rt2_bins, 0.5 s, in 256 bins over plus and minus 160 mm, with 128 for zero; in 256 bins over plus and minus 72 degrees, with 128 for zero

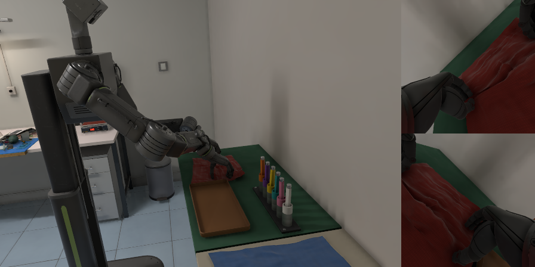R 528 -85 12, 1 0 -100, 100 3 1, 51, tips 12 0 104, 17 64 105, 4 65 105, -10 68 102, -23 69 93. L 523 105 10, 2 0 -100, -100 -3 -2, 5, tips 14 -36 99, 18 -52 103, 3 -55 103, -10 -58 102, -24 -59 92. Base. Camera 334 -1121 564, 11 94 -32, 99 -14 -7

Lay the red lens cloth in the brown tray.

0 139 128 128 128 128 128 124 128 128 128 128 121 128 128 122 129 128 122 128 128 121 128 138 128 128 128 128 128 255 129 123 126 128 133 127 128 132 128 128 134 128 128 134 128 128 128 128
